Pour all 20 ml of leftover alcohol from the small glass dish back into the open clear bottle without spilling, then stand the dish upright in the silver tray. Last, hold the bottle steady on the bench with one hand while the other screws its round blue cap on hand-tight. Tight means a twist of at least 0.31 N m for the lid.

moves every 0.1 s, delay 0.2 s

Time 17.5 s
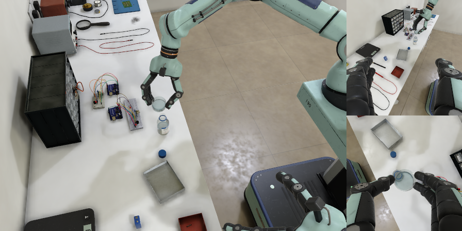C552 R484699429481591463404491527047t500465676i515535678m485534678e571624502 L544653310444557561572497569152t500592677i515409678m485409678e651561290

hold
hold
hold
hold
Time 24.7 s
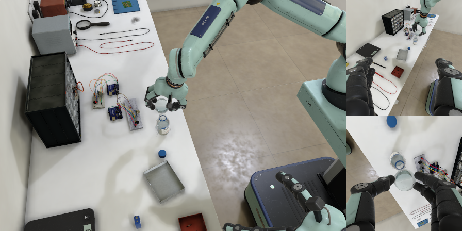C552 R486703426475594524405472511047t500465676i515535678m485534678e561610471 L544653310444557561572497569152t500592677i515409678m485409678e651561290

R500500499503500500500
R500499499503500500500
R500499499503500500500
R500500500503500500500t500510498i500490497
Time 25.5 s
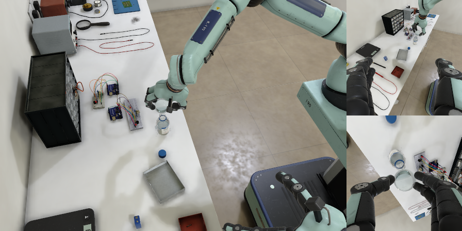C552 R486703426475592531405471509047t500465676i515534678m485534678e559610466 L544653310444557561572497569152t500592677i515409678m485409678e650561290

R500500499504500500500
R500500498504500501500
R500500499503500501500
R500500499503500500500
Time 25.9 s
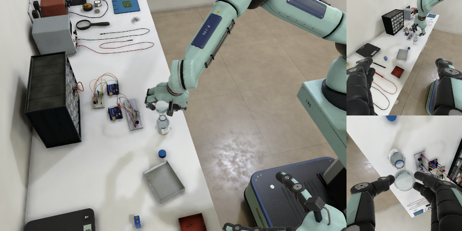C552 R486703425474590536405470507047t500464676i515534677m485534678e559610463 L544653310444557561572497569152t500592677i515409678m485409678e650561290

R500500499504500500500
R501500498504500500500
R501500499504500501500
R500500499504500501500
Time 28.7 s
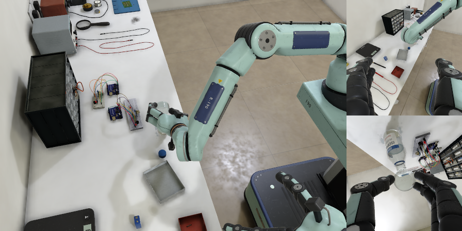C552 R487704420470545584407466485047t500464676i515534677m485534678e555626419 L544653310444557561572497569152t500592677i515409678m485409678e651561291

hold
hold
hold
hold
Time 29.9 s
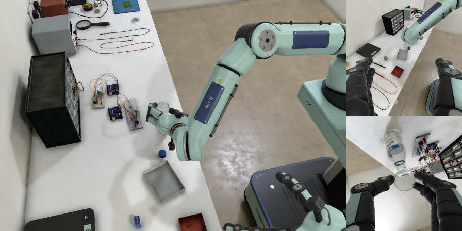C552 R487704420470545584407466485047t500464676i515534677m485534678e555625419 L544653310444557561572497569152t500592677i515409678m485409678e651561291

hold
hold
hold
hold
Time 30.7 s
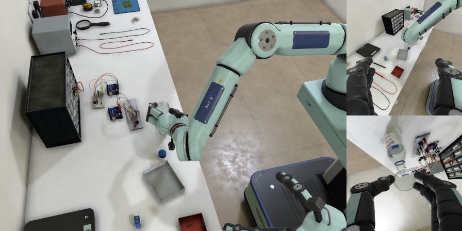C552 R487704420470545584407466485047t500464676i515534677m485534678e555625419 L544653310444557561572497569152t500592677i515409678m485409678e651561291

R500495496498500500500
R501490491495500500500
R501485484490501499500
R501483479486501499500
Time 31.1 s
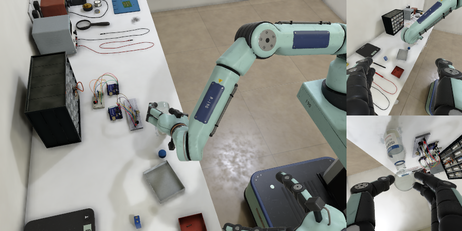C552 R487703419470545584407466485047t500464676i515534677m485534678e556625419 L544653310444557561572497569152t500592677i515409678m485409678e651561291

R500486475483501500500
R501491473481501500500
R501495474481501499500t500512497i500492498
R501497476481502499500
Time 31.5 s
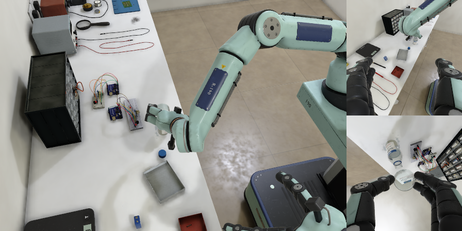C552 R487698410471561574407464493047t500464676i515534677m485534678e557618422 L544653310444557561572497569152t500592677i515409678m485409678e651561290

R501499477481502500500
R501498477480501500500e498493522
R501499478480501499500e497496524
R500499479480501499500
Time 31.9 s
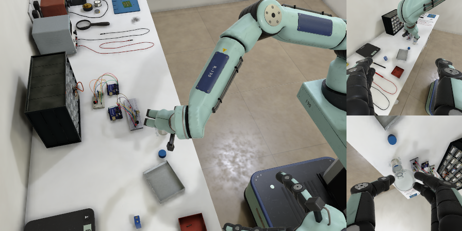C552 R487697399473579555407464505047t500465676i515534677m485534678e557613427 L544653310444557561572497569152t500592677i515409678m485409678e651561290

R501499479480501500500
R501499479480501500500
R501500479481501500500
R501501479481501499500
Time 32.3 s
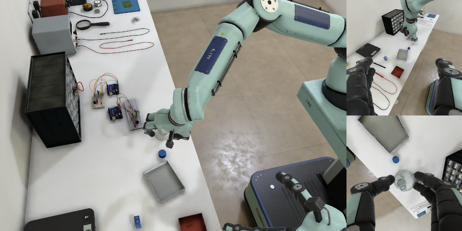C552 R488697388474592531407468517047t500465676i515534677m485534678e557611437 L544653310444557561572497569152t500592677i515409678m485409678e650561290

R501504479480501499500
R501507480480501500500
R501511482480501500500
R501516483480501499500
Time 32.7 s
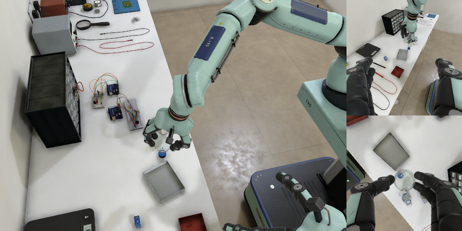C552 R488697378475597504407475527047t500465676i515534677m485534678e556612447 L544653310444557561572497569152t500592677i515409678m485409678e650561290

R501520485480501499500e495527531
R501524487480501500500
R501528489480502500500
R501531491480501499500
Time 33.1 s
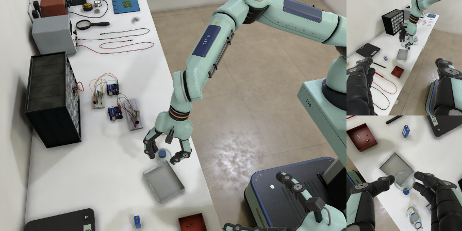C552 R488703370475594478408484534047t500465676i515534677m485534678e554620458 L544653310444557561572497569152t500592677i515409678m485409678e650561290

R501536491482501499500
R501540492485501500500
R502538494490500500500
R501532498496500500500
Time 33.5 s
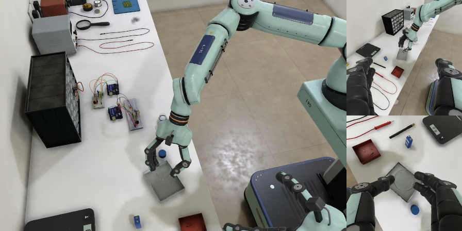C552 R488715365475585453408495540047t500465676i515534677m485534678e553635469 L544653310444557561572497569152t500592677i515409678m485409678e650561290

R500523500
R501515500
R501508500
hold
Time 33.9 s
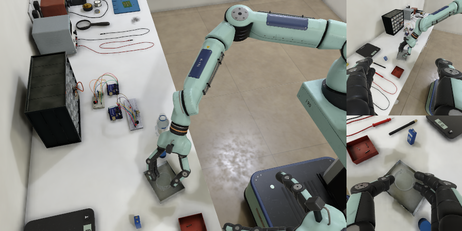C552 R488728363475580446408498540047t500465676i515534677m485534678e553646471 L544653310444557561572497569152t500592677i515409678m485409678e650561290

hold
hold
hold
hold
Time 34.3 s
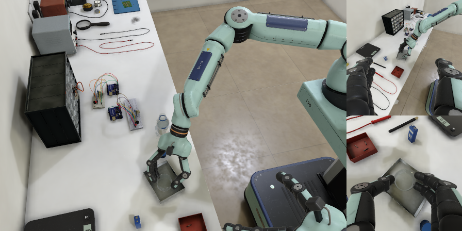C552 R489730363475580446408498540047t500465676i515534677m485534678e553647471 L544653310444557561572497569152t500592677i515409678m485409678e650561290

hold
hold
hold
hold
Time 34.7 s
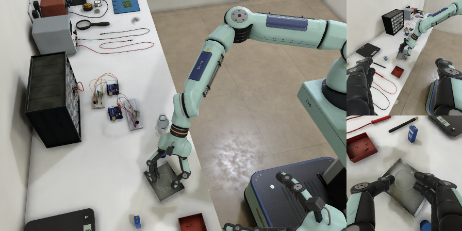C552 R489730363475580446408498540047t500465676i515534677m485534678e553647471 L544653310444557561572497569152t500592677i515409678m485409678e650561290

hold
hold
hold
Rt500510498i500492499m500492498
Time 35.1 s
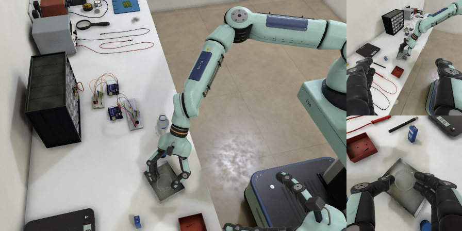C552 R489730363475580446408498540047t500465676i515534677m485534678e553647471 L544653310444557561572497569152t500592677i515409678m485409678e650561290

Rt500505499i500497499m500496499
Rt500499500i500501500m500501500
hold
Rt500499500m500501500
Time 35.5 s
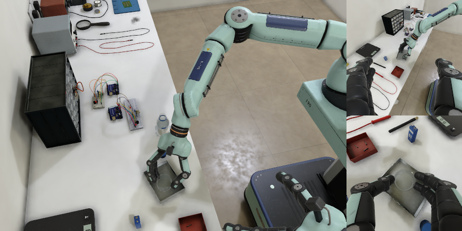C552 R489730363475580446408498540047t500465676i515535678m485534678e553647471 L544653310444557561572497569152t500592677i515409678m485409678e650561290

Rt500499500i500501500m500501500
Rt500498500i500502500m500502500
Rt500495500i500506500m500506500
Rt500494500i500506500m500508500
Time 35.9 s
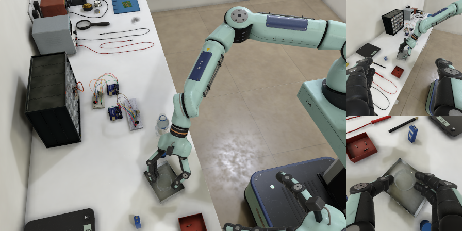C552 R489730363475580446408498540050t500463676i515536678m485535678e553647471 L544653310444557561572497569152t500592677i515409678m485409678e650561290

Rt500496500i500504500m500508501
Ri500501500m500507501
R500496500e501501503
R500489500
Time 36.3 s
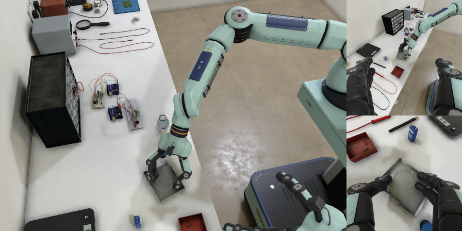C552 R489730363475581446408498540061t500458676i515541678m485540677e553647471 L544653310444557561572497569152t500592677i515409678m485409678e650561290

R499480503501499500500m500499500
R499472508503497499500m500497500
R498476514506494497500
R497486520510491496500
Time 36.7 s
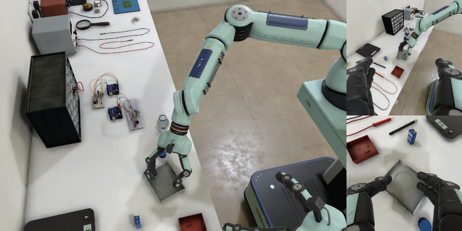C552 R488726364475581447408497540063t500457676i515541678m485544678e553645472 L544653310444557561572497569152t500592677i515409678m485409678e651561290

R497495522512489495500
R497497520513489495500
R497499519514489496500
R497500519514488497500
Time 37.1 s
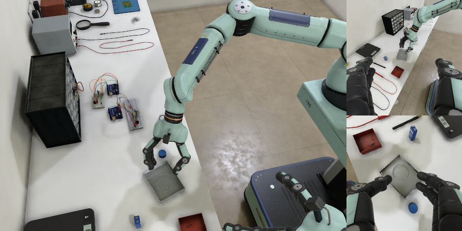C552 R488719372485588455404498528062t500457676i515541678m485542678e553640471 L544653310444557561572497569152t500592677i515409678m485409678e651561290

R497500519514488498500
R498500518514489498500
R498500518514489498500
R498500520514489499500
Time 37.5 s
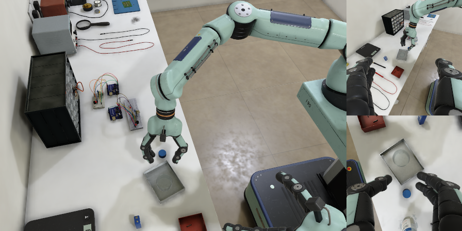C552 R487719381496596471401499511061t500457676i515541678m485542678e552638463 L544653310444557561572497569152t500592677i515409678m485409678e651561290

R498503519514489500500
R498508517512490501500
R499511512509493501500
R500512508506496500500
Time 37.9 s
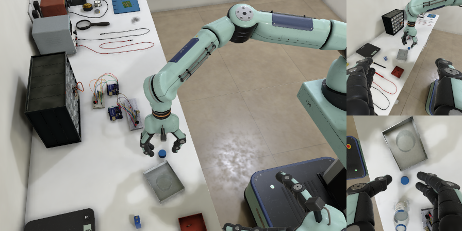C552 R486720389500600490400500494061t500457676i515541678m485542678e551636455 L544653310444557561572497569152t500592677i515409678m485409678e651561290

R500509504503498500500
hold
hold
hold
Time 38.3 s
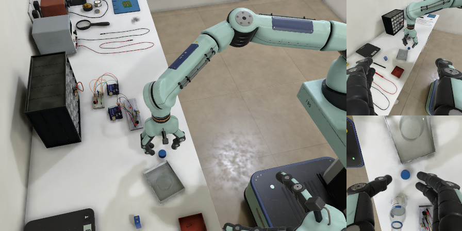C552 R486724393500600500401500487061t500457676i515541678m485542678e550638452 L544653310444557561572497569152t500592677i515409678m485409678e651561290

R500505500t500502501i500498501m500497500 L496504505t500497500i500503500m500503500
R500511500t500505501i500496501m500495500 L491509511501499501500t500494500i500506500m500506500
R500516500t500505500i500496500m500495500 L484516519501499502500t500491500i500509500m500509500
R500516500t500506500i500495500m500495500 L479521526502499503500t500490500i500510500m500510500
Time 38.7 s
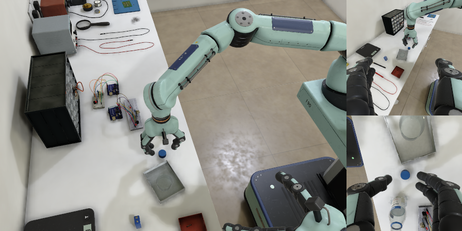C552 R486725393500600500401500487061t500458676i515541678m485541678e550638452 L543654310444557561572497569152t500591677i515410678m485410678e650561290

R500514500t500506500i500495500m500494500 L474525532502498503500t500490500i500510500m500510500
R500511500t500506500i500495500m500494500 L472527535502497504500t500491500i500504500m500504500
Rt500506500i500495500m500494500 L473528538503497504500i500504500m500504500
R500502501t500506500i500495500m500495500 L474529539503497504500t500502500i500501500m500501500
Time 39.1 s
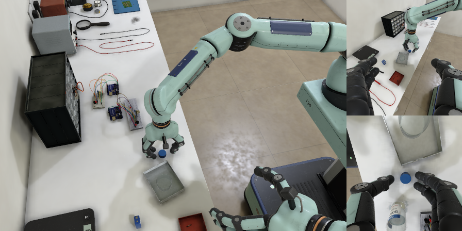C552 R486731393500600500401500487049t500464677i515536678m485535678e550642452 L535662321441553561571497570135t500580677i515422678m485422678e640565290

Rt500506500i500495500m500495500 L475529539502498504500t500498502i500508501m500508501
Rt500506500i500495500m500495500 L477528540502498504500t500503500i500501500m500501500
Rt500506500i500495500m500495500 L479526538502497504500t500497499i500502499m500502499
R500502500t500506500i500495500m500495500 L481523534502497503500t500494500i500503500m500503500
